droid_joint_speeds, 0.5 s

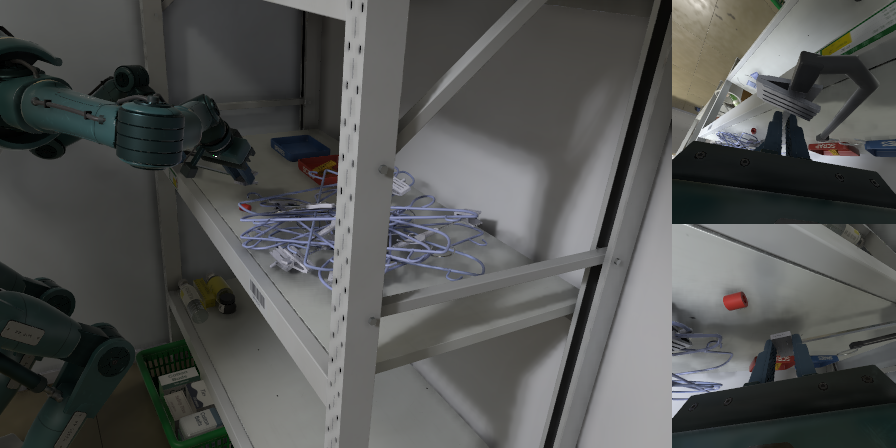R joints 93 85 -104 130 -122 50 -137, 447 -310 56, 61 14 -78, -23 97 0, 23. L joints 42 3 -46 104 48 -90 -10, 419 -113 54, 14 -60 -79, 97 23 0, 7. Torso joints 243. Base. Camera -322 -1239 507, 69 59 -42, 67 -75 5

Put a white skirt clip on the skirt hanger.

[-0.02, -0.07, 0.01, 0.07, -0.10, 0.07, 0.17, 0.60, 0.00, 0.00, 0.00, 0.00, 0.00, 0.00, 0.00, 1.00, 0.000, 0.000, 0.000, 0.000]
